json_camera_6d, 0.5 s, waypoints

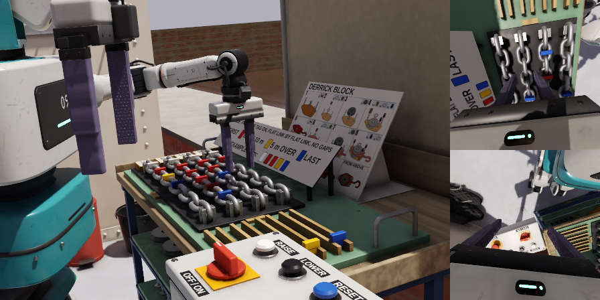R -133 -3 588, 8 97 24, 7 -24 97, 128. L 39 38 1275, 8 97 24, -91 17 -38, 48. Base. Camera 454, -8 -97 -24
{"right": {"position": [-0.133, -0.003, 0.588], "rotation": [-0.995, 0.059, 0.083, 0.066, -0.241, 0.968], "gripper": 0.128}, "left": {"position": [0.039, 0.038, 1.275], "rotation": [0.413, 0.192, -0.890, -0.908, 0.169, -0.385], "gripper": 0.048}, "base": [0.000, 0.000, 0.000]}

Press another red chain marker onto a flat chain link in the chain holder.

{"right": {"position": [-0.133, -0.003, 0.588], "rotation": [-0.995, 0.059, 0.083, 0.066, -0.242, 0.968], "gripper": 0.128}, "left": {"position": [0.073, 0.081, 1.088], "rotation": [0.412, 0.187, -0.892, -0.908, 0.166, -0.385], "gripper": 0.048}, "base": [0.000, 0.000, 0.000]}
